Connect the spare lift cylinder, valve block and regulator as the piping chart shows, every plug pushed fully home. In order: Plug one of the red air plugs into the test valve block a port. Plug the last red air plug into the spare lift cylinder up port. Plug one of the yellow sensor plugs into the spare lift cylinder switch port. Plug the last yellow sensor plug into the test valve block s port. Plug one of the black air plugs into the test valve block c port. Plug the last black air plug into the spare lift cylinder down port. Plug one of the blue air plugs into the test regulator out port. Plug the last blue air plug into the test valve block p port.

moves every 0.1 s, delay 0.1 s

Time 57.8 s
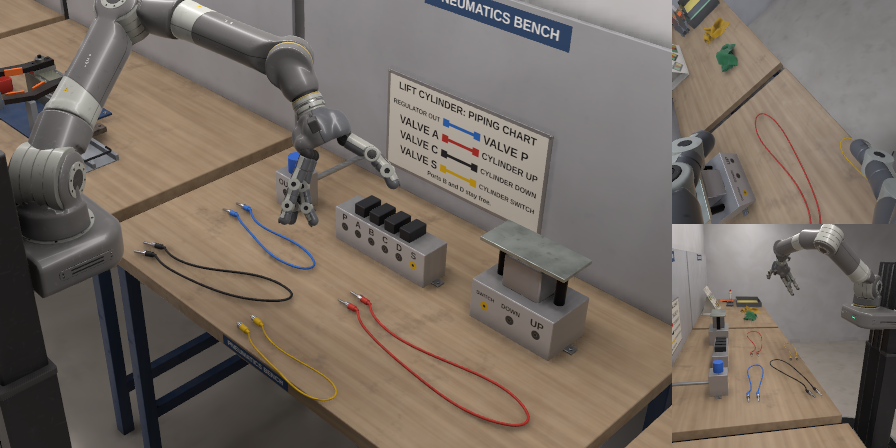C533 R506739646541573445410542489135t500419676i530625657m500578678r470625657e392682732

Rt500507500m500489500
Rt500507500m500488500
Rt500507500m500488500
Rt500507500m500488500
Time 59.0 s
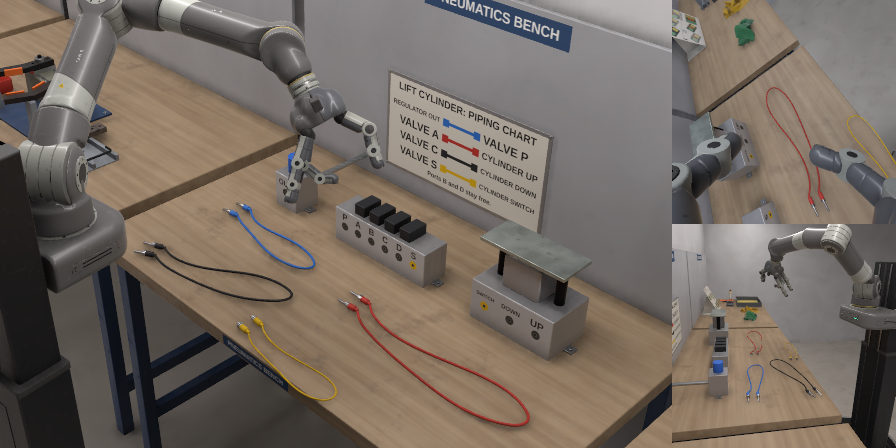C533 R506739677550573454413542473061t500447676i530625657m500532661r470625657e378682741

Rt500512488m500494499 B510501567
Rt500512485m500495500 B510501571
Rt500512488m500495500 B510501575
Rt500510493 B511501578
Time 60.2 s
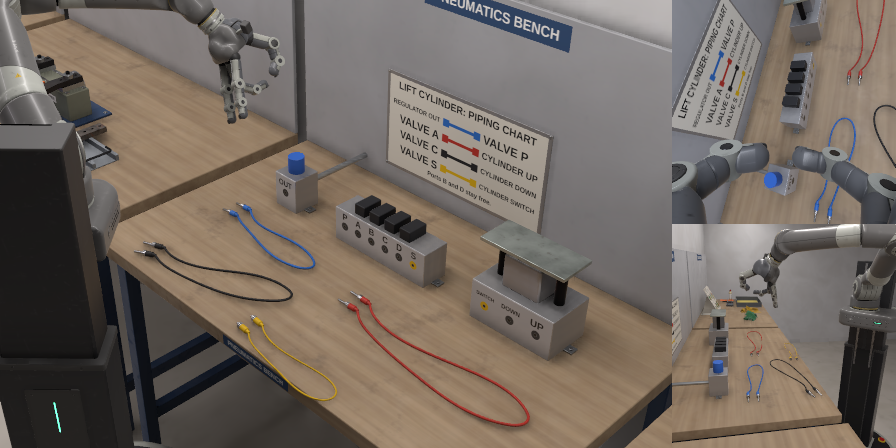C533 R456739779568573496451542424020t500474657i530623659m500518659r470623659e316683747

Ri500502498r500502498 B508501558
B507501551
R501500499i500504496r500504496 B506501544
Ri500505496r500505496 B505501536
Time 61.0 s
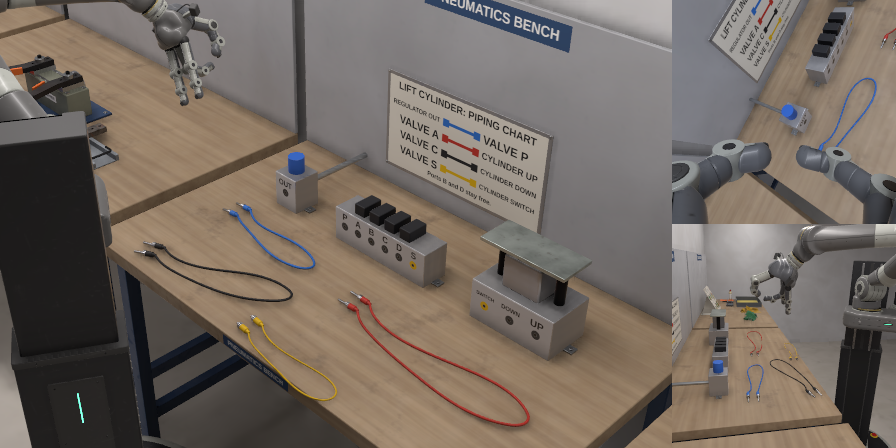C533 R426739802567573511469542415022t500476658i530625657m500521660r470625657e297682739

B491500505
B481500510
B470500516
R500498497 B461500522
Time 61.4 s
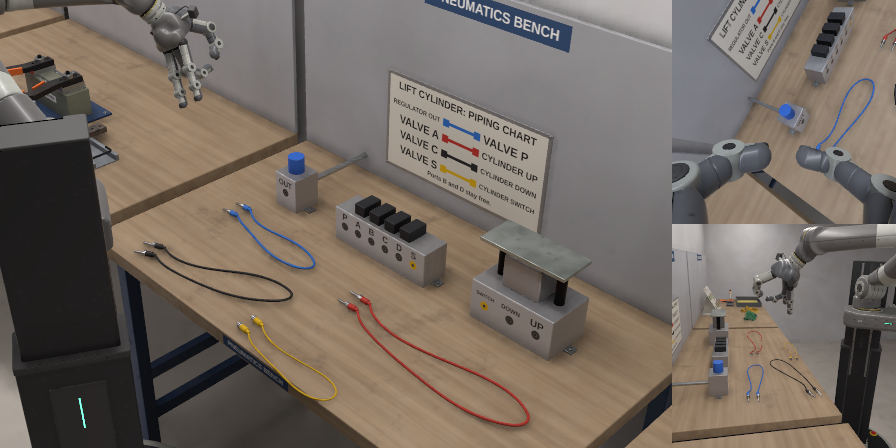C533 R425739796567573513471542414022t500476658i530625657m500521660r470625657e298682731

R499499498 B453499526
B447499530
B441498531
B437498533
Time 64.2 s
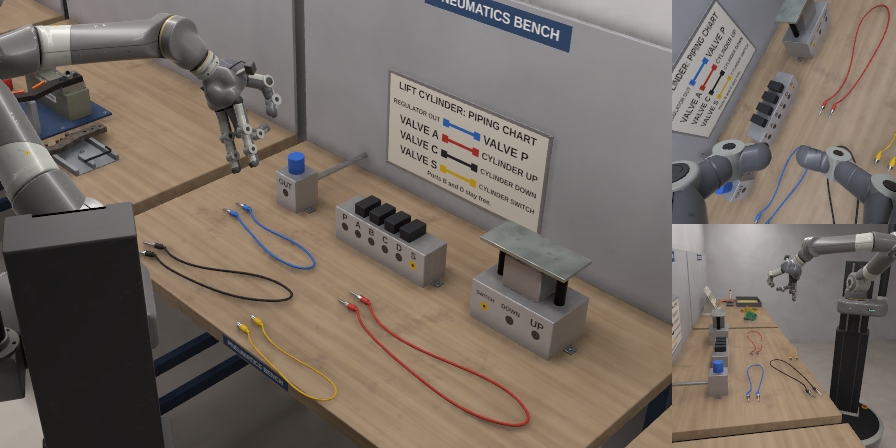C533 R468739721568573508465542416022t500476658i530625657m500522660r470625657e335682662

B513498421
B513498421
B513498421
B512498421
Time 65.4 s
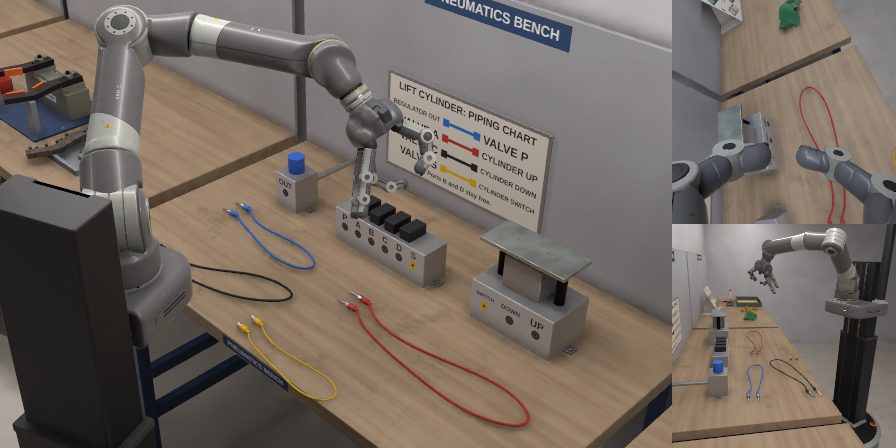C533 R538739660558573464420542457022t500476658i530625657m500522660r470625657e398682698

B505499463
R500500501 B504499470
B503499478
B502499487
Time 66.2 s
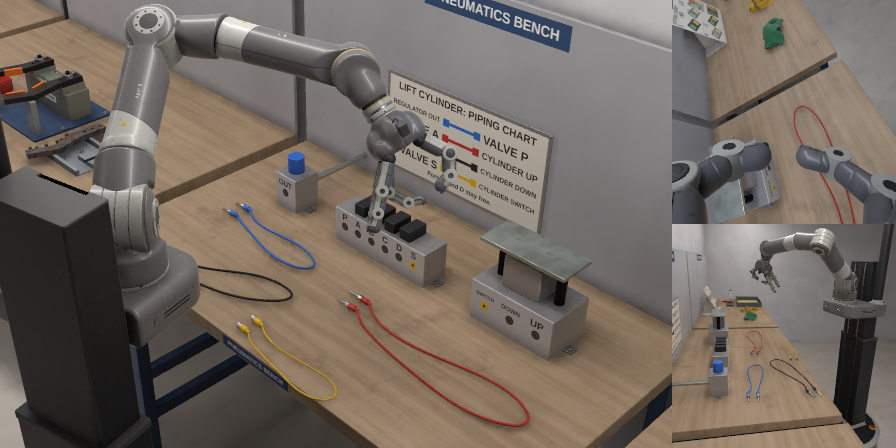C533 R545739646553573458416542466022t500476658i530625657m500522660r470625657e412682700

hold
hold
hold
hold
B500500500
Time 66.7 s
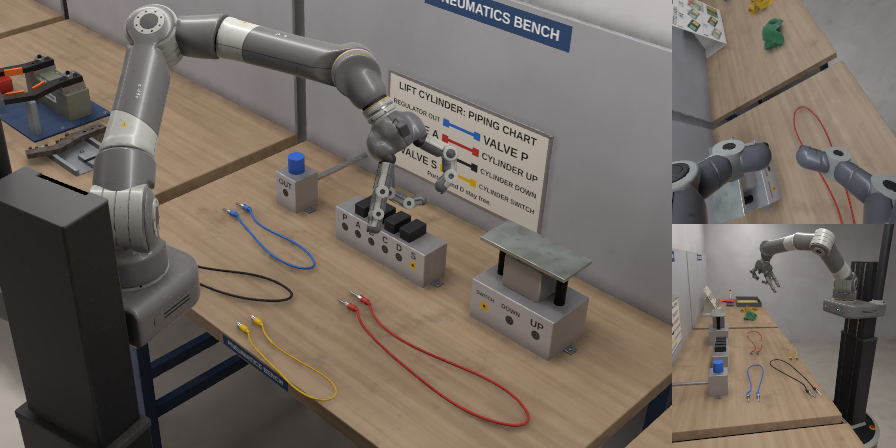C533 R545739646553573458416542466022t500476658i530625657m500522660r470625657e413682700

R500504502500500501500
R501512505501499503500
R502522510501497506500e510504501
R502532515501496509500e514507503
R501541519503495512500e518507502
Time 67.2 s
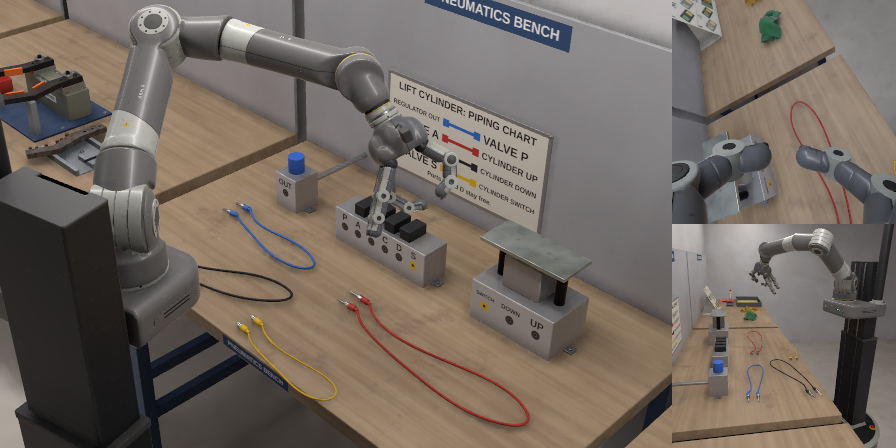C533 R545744648550576459414538465022t500476658i530625657m500522660r470625657e415683700

R499550522504494514500e522508501
R496557526505493516500e524509500
R492562530507492518500e527508498
R488565532509491519500e529509497
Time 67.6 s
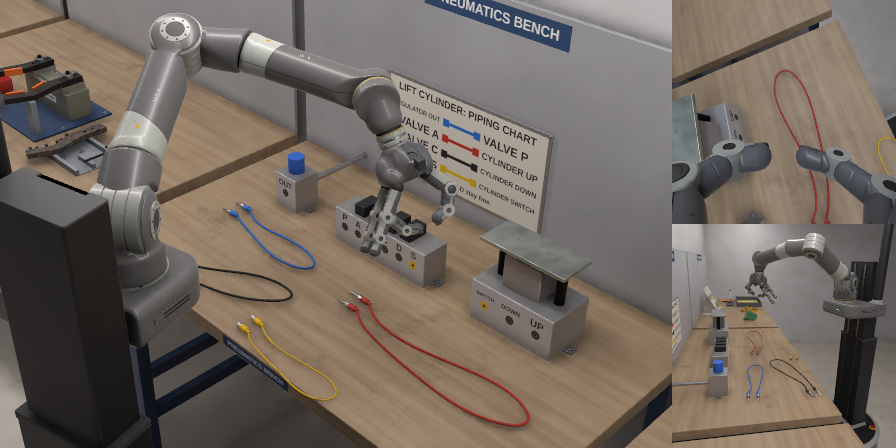C533 R544770660534589468411519458022t500476658i530625657m500522660r470625657e427689701

R484565534511491520500e531510496
R481563536512491520500e531510494
R478558538513491519500e532509492
R475552538515491518500e529509492
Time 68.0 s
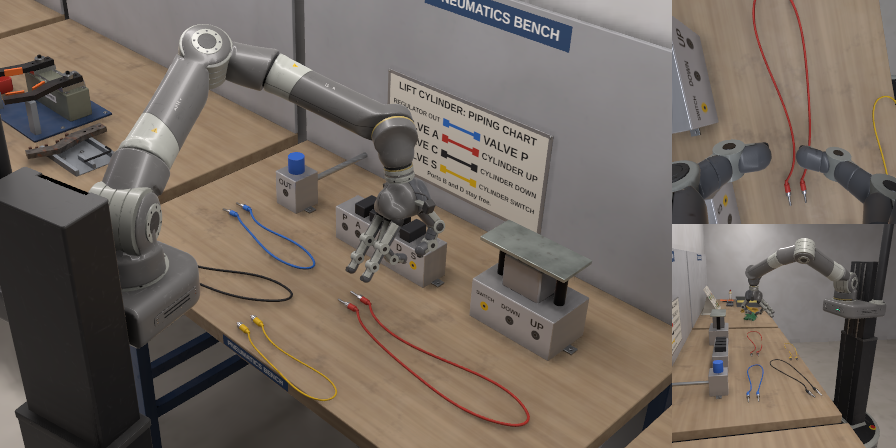C533 R537795674513598483414502449022t500476658i530625657m500522660r470625657e437693700

R475544537516492517500e528508491
R476536535515493515500e526507490
R479528533514494513500e522507491
R482521528513495510500e519506492
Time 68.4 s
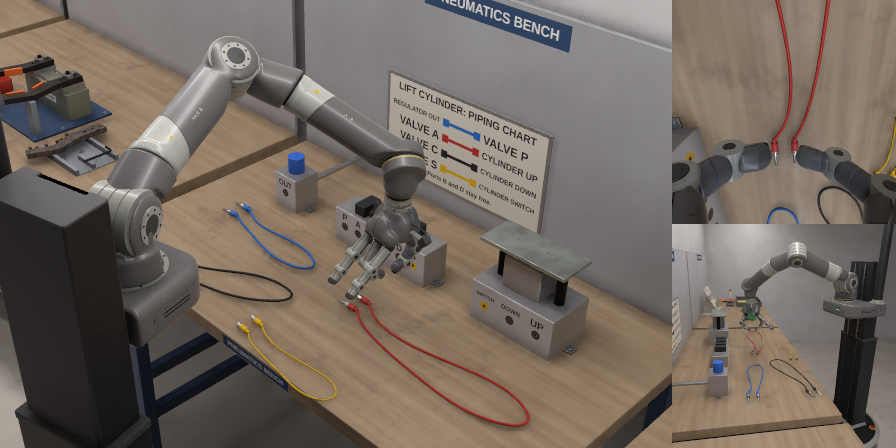C533 R525817693486599506422493437022t500476658i530625657m500522660r470625657e450699696

R486514522511496508500e514504493
R490509516508498506500
R494504509505499503500
R498501504503499501500
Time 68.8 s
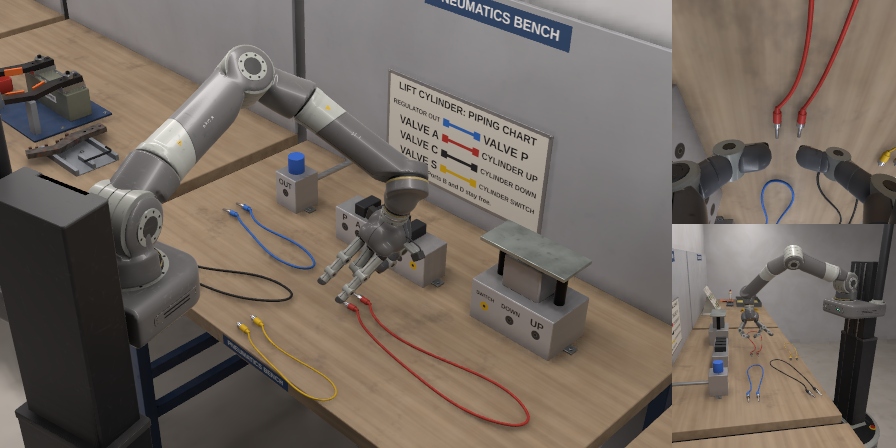C533 R519823702475595519426494433022t500476658i530625657m500522660r470625657e455700694

hold
hold
R500506501500498501500
R500514502499494501500
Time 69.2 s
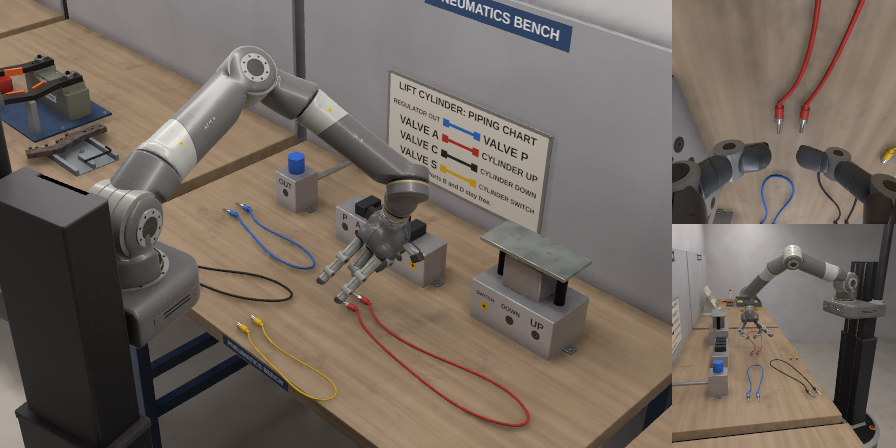C533 R519823703474595520427495432022t500476658i530625657m500522660r470625657e456701694

R500524503498490502500
R501531504497488502500
R501533504498489501500
R500531503499492501500
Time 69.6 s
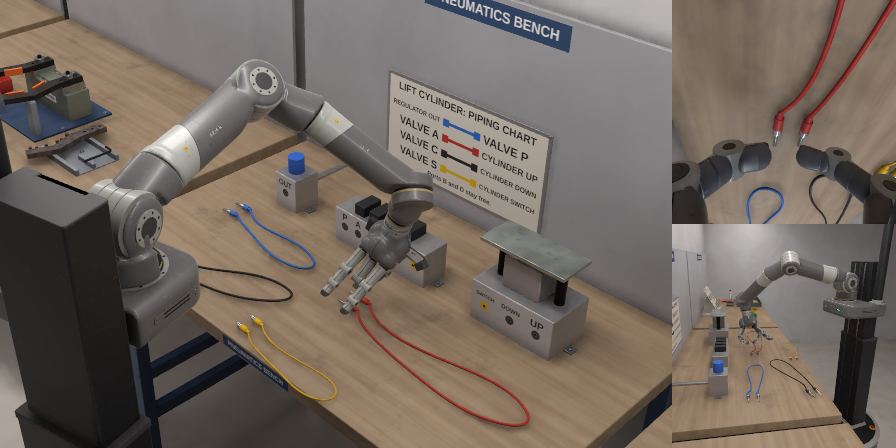C533 R519834704469594512439490422022t500476658i530625657m500522660r470625657e460713695

R500526501
R500520500
R500513501
R500507500
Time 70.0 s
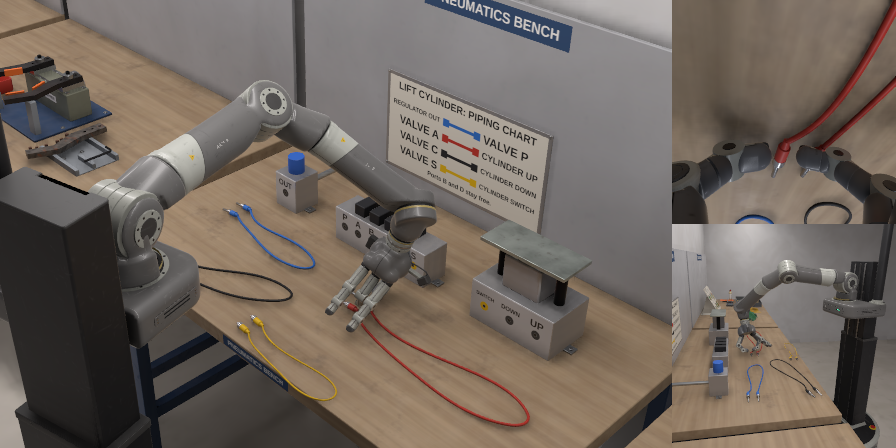C533 R519844705467594510443489419022t500476658i530625657m500522660r470625657e462720695

hold
hold
hold
R501500499t500502501m500497500
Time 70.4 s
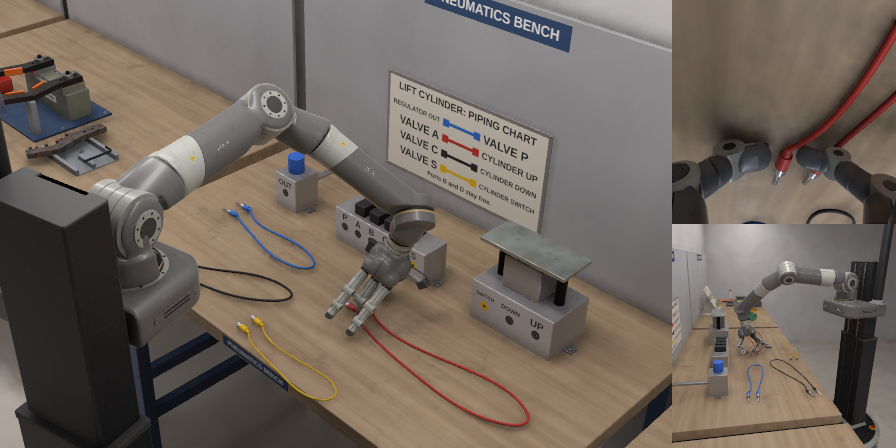C533 R519846705468594511443490419022t500476658i530625657m500522660r470625657e462721695

R502500498t500505500m500495500
R502501498m500495500
Rt500504500m500495500
R500501499t500503500m500495500
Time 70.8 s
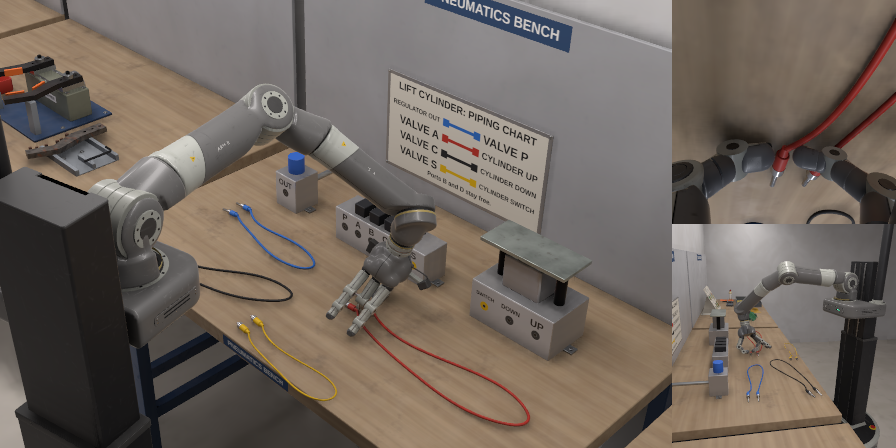C533 R520846704468594511443490419013t500480658i530625657m500517660r470625657e463721695

R499502500t500498500m500495500
Rm500494499
Rm500494499
Rm500495500
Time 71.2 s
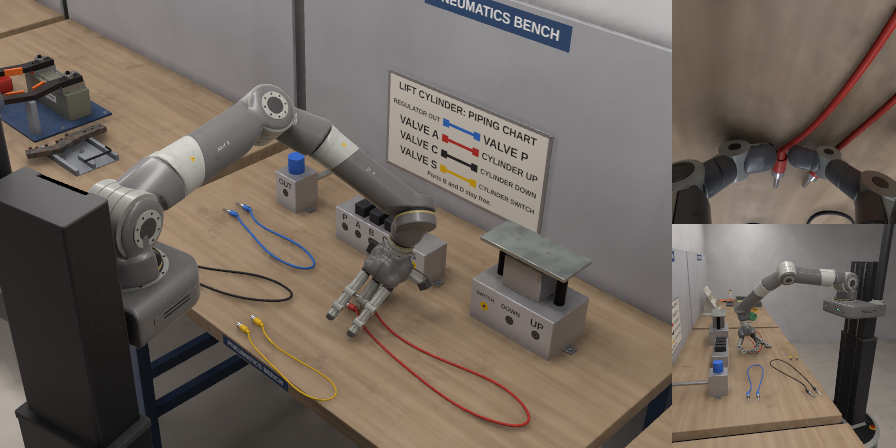C533 R519846704468594511443490419009t500481657i530625657m500513660r470625657e463721695

Rm500495500
Rm500494499
Rm500494499
Rt500501501m500498499
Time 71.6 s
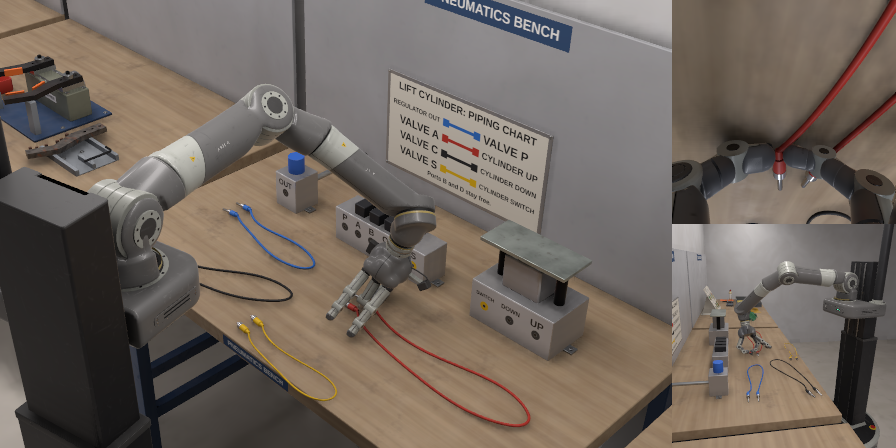C533 R519846704468594511443490419006t500480657i530625657m500509661r470625657e463721695

Rt500505499i500497502m500493495r500497502
R500501501t500509497i500494505m500486491r500494505
R500500500t500512495i500493506m500481488r500493506
Ri500492506r500492506
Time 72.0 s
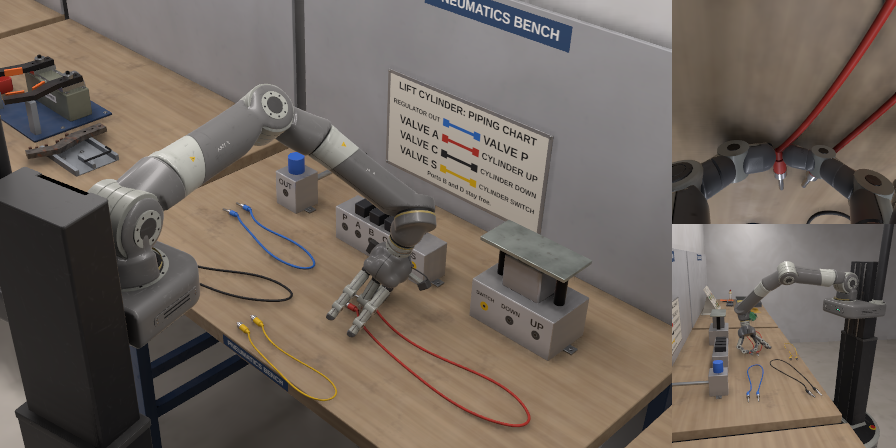C533 R520846704468594511443490419005t500480657i530621660m500509661r470621660e463721695

Ri500492506r500492506
Rt500512494i500492506m500480487r500492506
Ri500492505r500492505
Ri500492505r500492505
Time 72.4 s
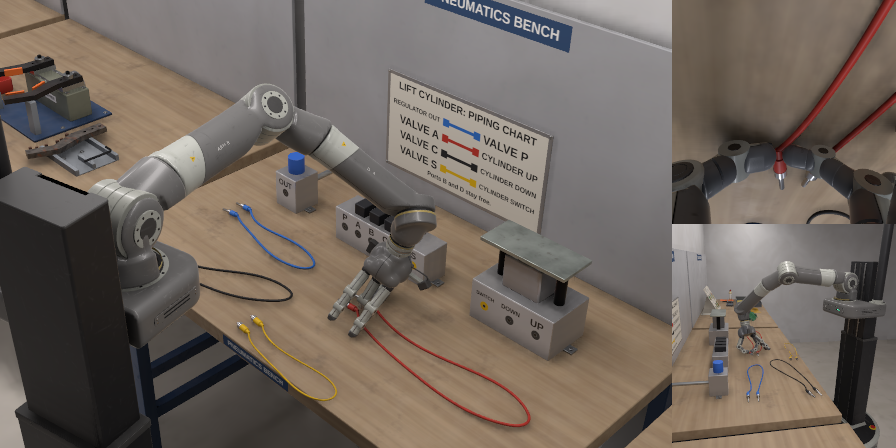C533 R520846704468594511443490419005t500480658i530613667m500509662r470612667e463721695

Ri500492505r500492505
R500502501500499500500i500492505r500492505
hold
Rt500513493i500492505r500496502
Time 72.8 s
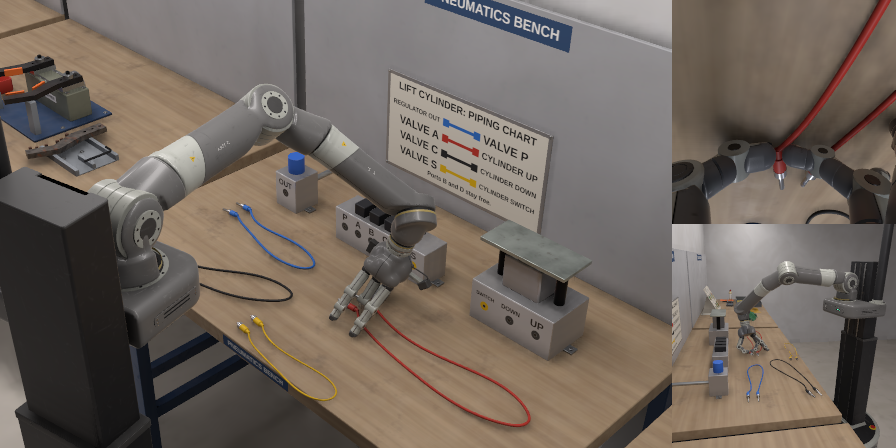C533 R519846704468594510443489419005t500480658i530609669m500509662r470602673e463721695

R500500501t500515492i500492505m500476484
R500497501t500516491m500475483
R499491502501501500500r500498500
R497484504501503500500t500517490m500475482
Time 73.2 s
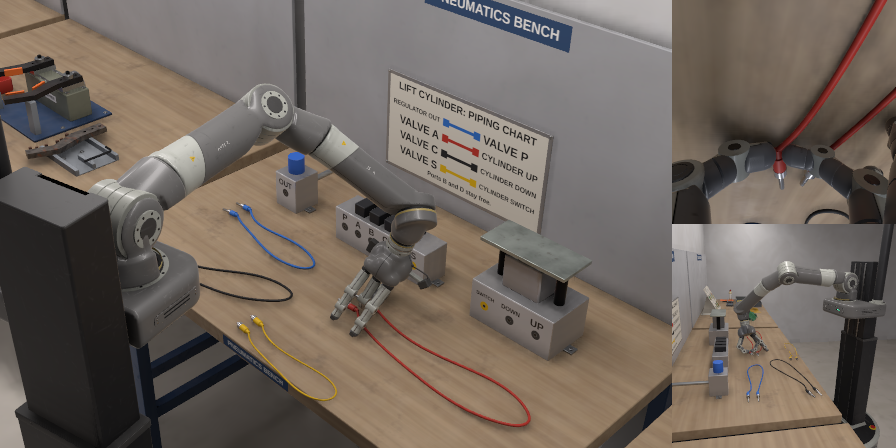C533 R519845704468594509443489419004t500480659i530604672m500508662r470598675e462719695

R494479506501507499500t500516491i500497501m500477484r500497501
R491476510500511499500t500512493i500497501m500482488r500496502
R488475513499514499500t500510495i500496502m500485491r500496502
R487475516499516499500t500512494i500496502m500482489r500498501
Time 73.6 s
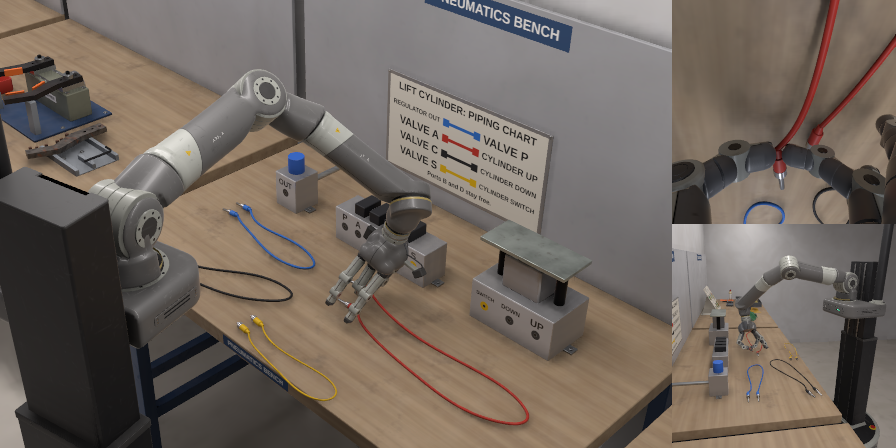C533 R516835708471595514432490427004t500480659i530599675m500508662r470594677e456709697

R486478516499518499500t500513493m500480487r500501500e476478507
R487482515499518498500t500515491m500478485
R487488514499517499500t500516490m500476483
R489494513499518499500t500517489i500499500m500474481
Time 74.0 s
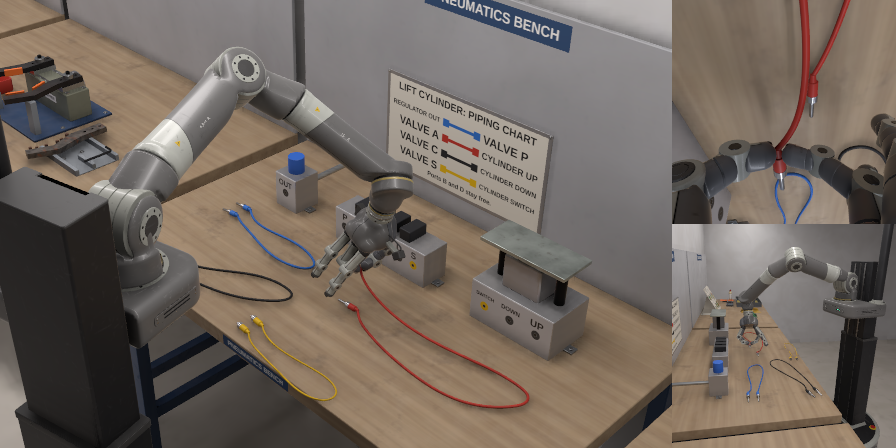C533 R511827714477595519417491445004t500480660i530596676m500508662r470594677e448702699

R490499512499518499500
R490501512498517499500
R490502511498518499500
R490502511499518499500
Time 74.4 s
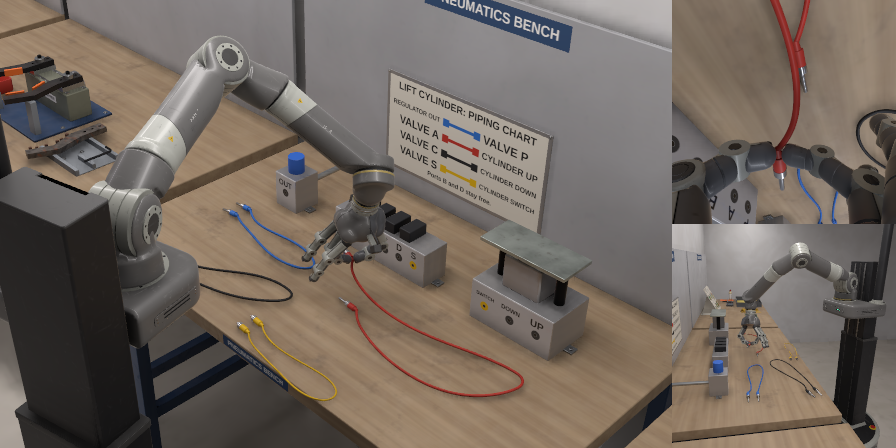C533 R506826720485596523404491473004t500480660i530594676m500508662r470594677e439697702

R490502511499518499500
R490502512498518499500
R490502512498517499500
R490502512498517499500
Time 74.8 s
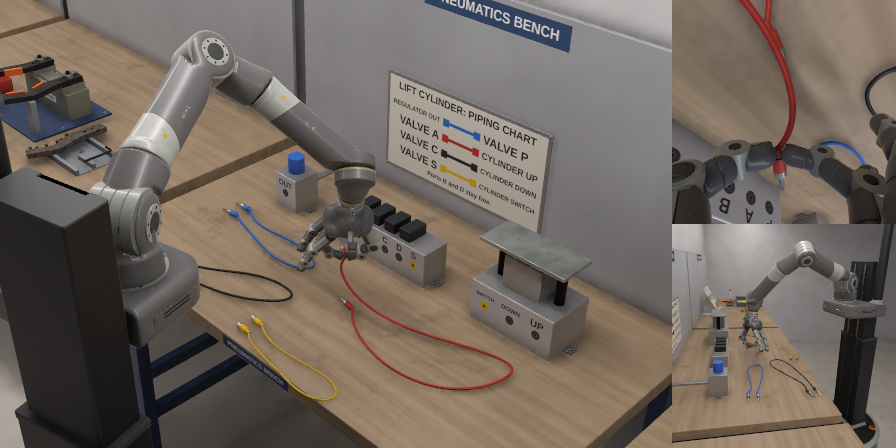C533 R503827725492597524400492498004t500480660i530595676m500508662r470594677e433696703

R490502511498518499500
R490502512498518500500e480503506
R490502512499518500500
R490503512499518500500
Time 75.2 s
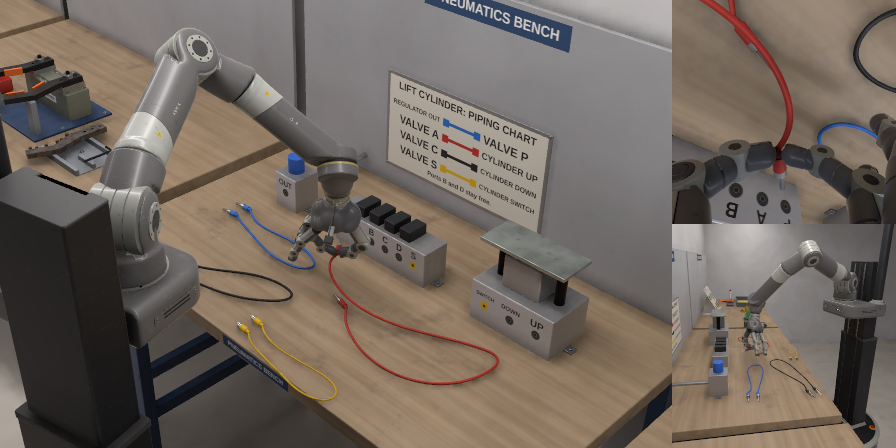C533 R498828731499597522405493529004t500480660i530595676m500508662r470594677e422696706

R490502512498518500500
R490502512498517500500
R491502512498517500500
R492503512498518500500
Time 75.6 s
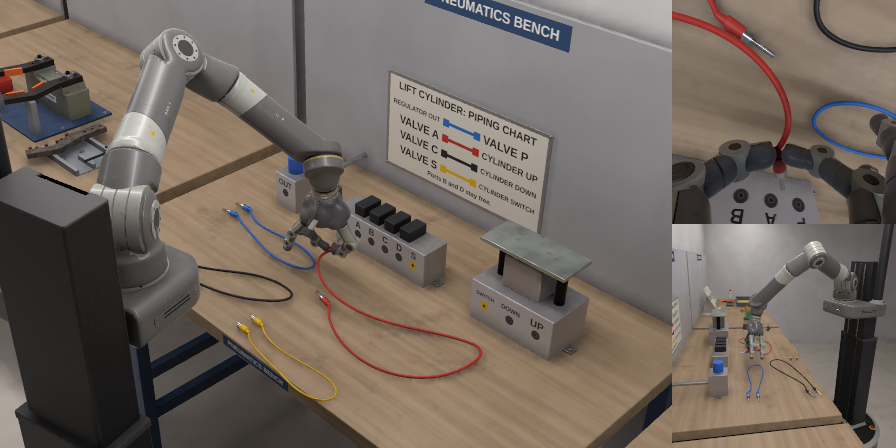C533 R494829736505598519416494554004t500480660i530595676m500508662r470594677e415698708

R496505513499517500500
R501509514499514500500
R507512515499512500500
R512514515499510500500t500516490i500499500m500476484
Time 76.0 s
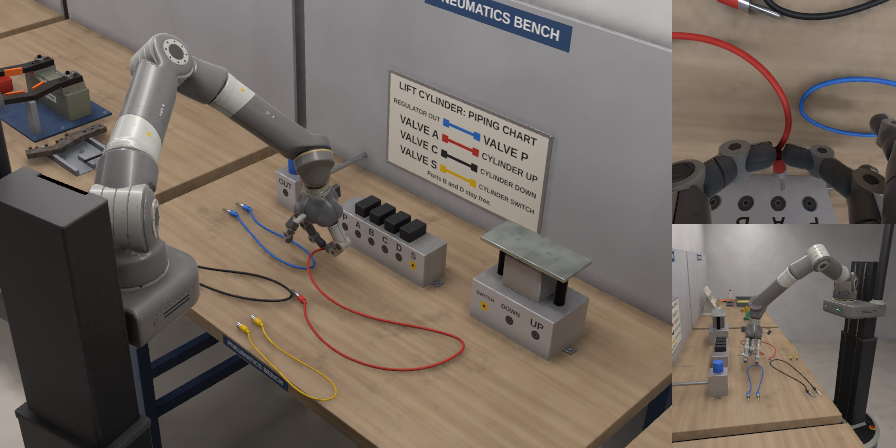C533 R493832742509598515431495573004t500480660i530595676m500508662r470594677e413703710

R512513512499507500500t500514491m500479486r500499500
R509509508500505500500t500513492m500481488
R505504505t500512493m500482489
Rt500511494i500499501m500485491r500499500
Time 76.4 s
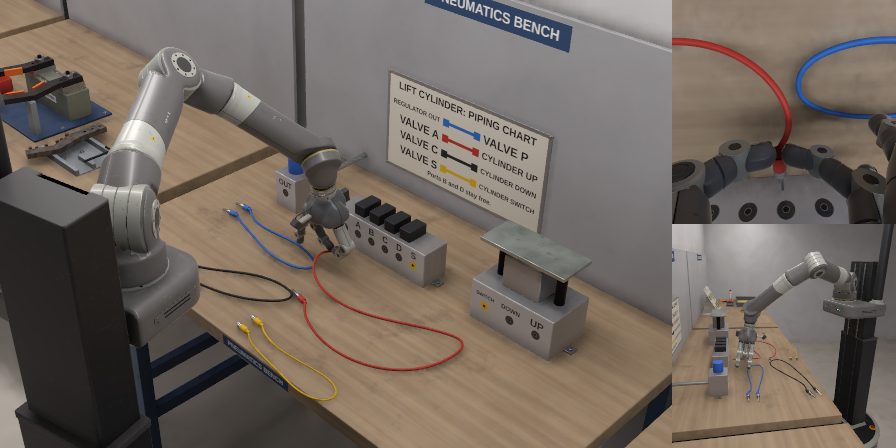C533 R498837746510599513439496579004t500480660i530593676m500508662r470593677e416710711

Rt500510494m500486491r500500499
R500500500i500501500r500501500
R500500500500501500500
hold
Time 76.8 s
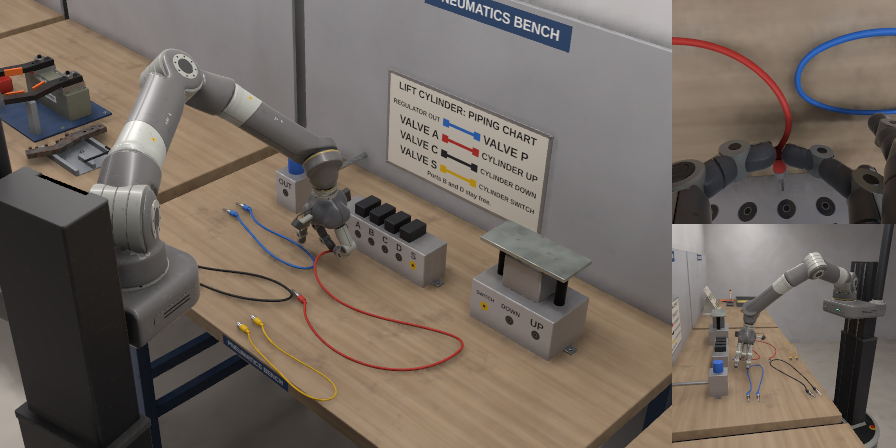C533 R498837747510599513440496580004t500480660i530594677m500508662r470594677e416710711

hold
R501498502501500500500
R502495504502501499500
R502495505502501498500t500512493m500483489r500501499
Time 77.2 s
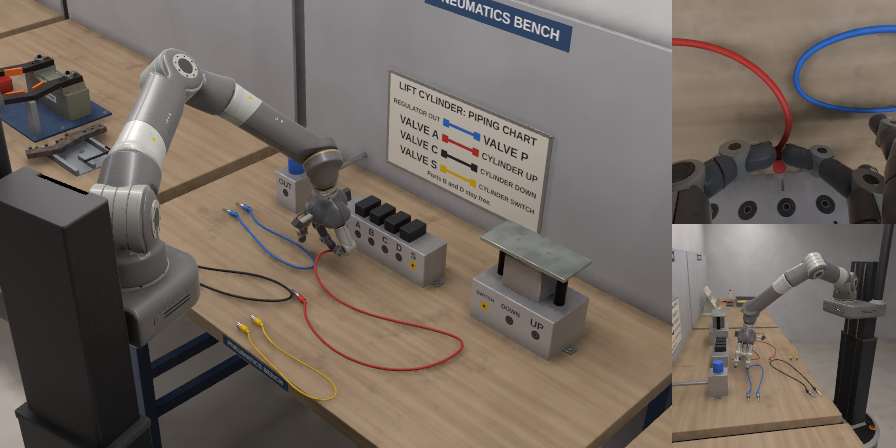C533 R498837747511598514440495580004t500480660i530594677m500508662r470594677e416709711

R502496505502501498500t500510494m500486491
R503496505
R503497505501500499500
R504499504
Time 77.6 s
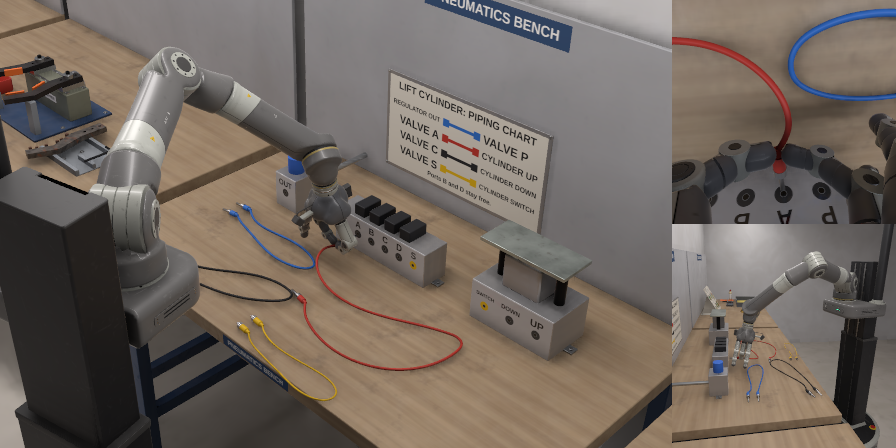C533 R500835750513598517441494580004t500480660i530594677m500508662r470595676e415709711

R504500504
R505499504500499500500
R504499504500496500500
R504499504500493500500
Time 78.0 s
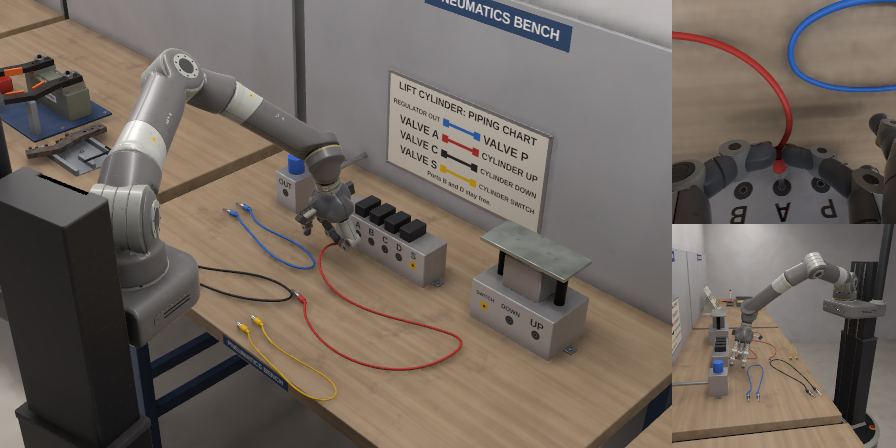C533 R501835751513598517439495579004t500480660i530594677m500508662r470595676e416709711

R504499505501491500500
R505499506501490499500m500485491
R506498507501490499500t500512493m500483489
R506498508501493500500t500513492m500481487
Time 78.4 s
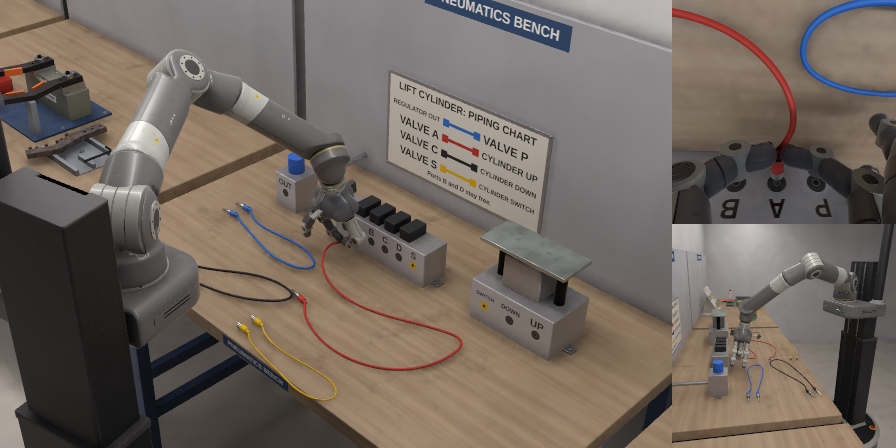C533 R503835753511598519428495569003t500481660i530594677m500507662r470595676e420710711

R506497509501496500500t500515492m500479486
R507496510t500516490m500477484
R509496511t500518489m500475482
R510496513
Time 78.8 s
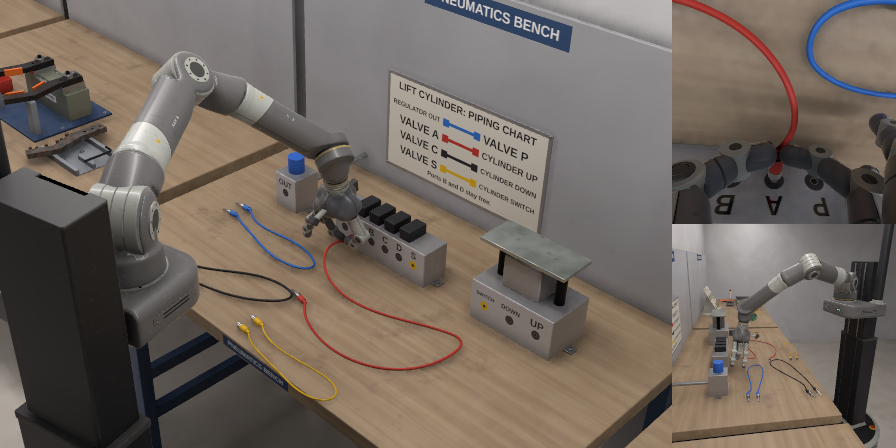C533 R504835754510598519426494567002t500481660i530594677m500506662r470595676e423711710

R510496513
R509495512
hold
R504495506
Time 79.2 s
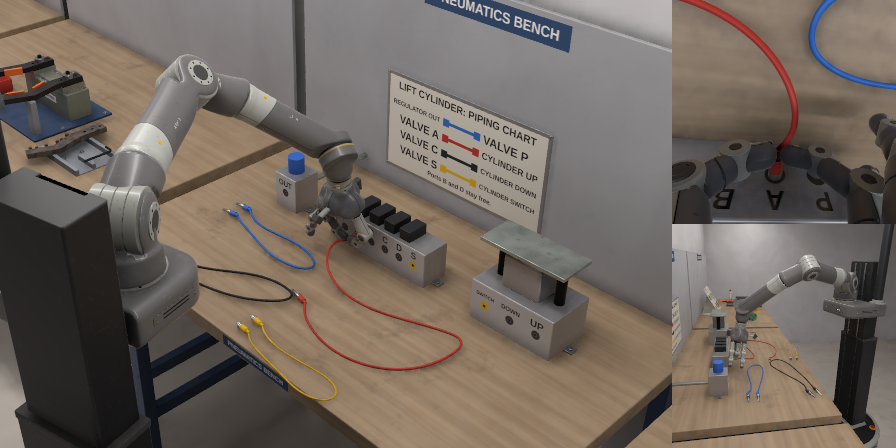C533 R506835756509598519426494567002t500481660i530594677m500506662r470595676e424712711

R500496503
R498497501
R497497499
hold
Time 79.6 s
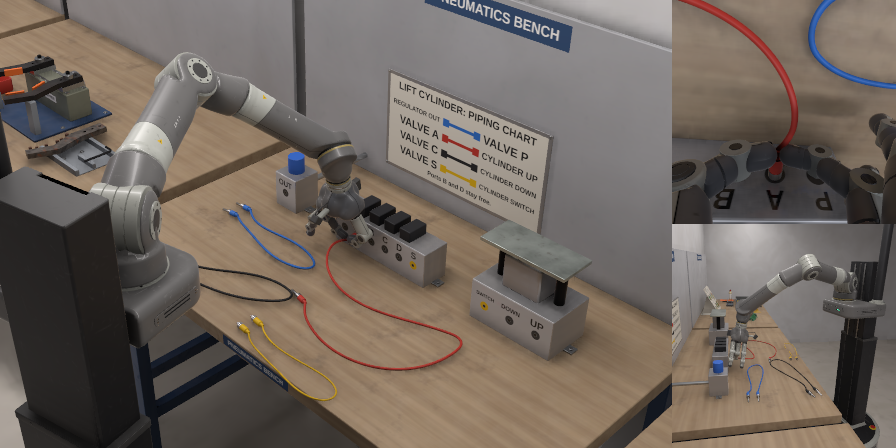C533 R505835755510597520426494567001t500481660i530594677m500506662r470595676e423711711

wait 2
Rt500516490i500503498m500478484r500503499
R499497500t500508494i500515492m500493491r500513493
Rt500498499i500522487m500509497r500517491
Rt500495498i500526483m500515498r500521487
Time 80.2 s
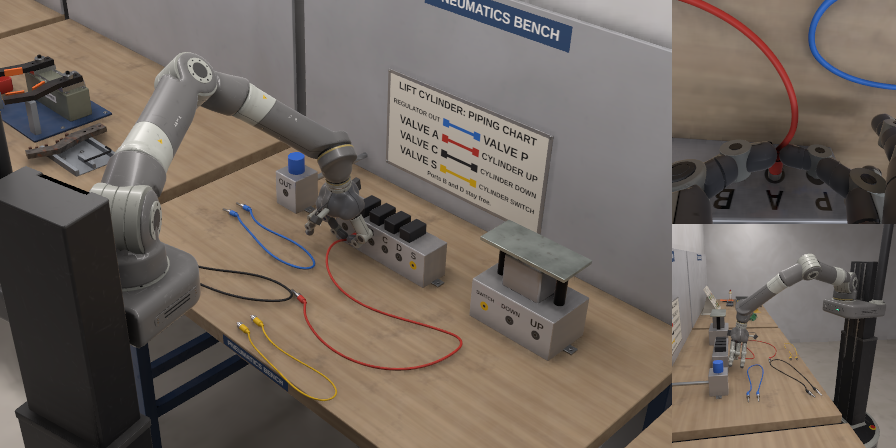C533 R505835755510598520426494567002t500481660i530603672m500507661r470603672e423711710

Rt500495498m500516499r500518487
Rt500496498m500510501
Rt500498499m500503501
Rt500499500r500504497
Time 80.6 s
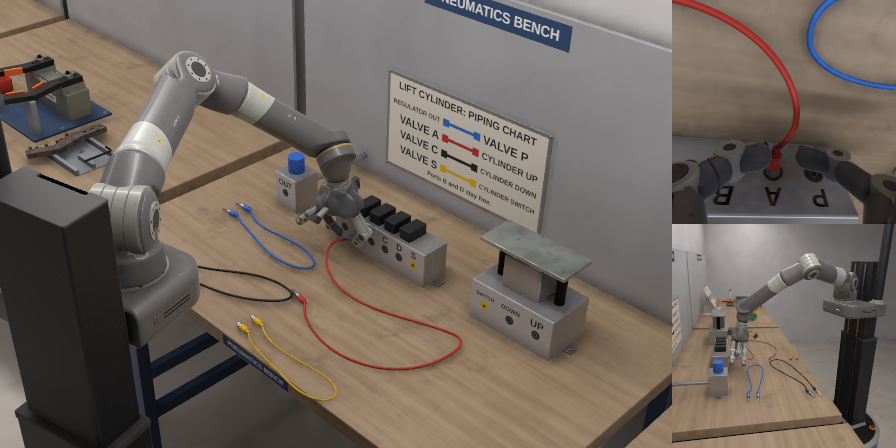C533 R505834755510597520425494566023t500476658i530624658m500523660r470622660e423711710

Rt500501500m500499500
R499496498r500502498e495500501
R497491496e492495500
R492484492500498500500e491484497
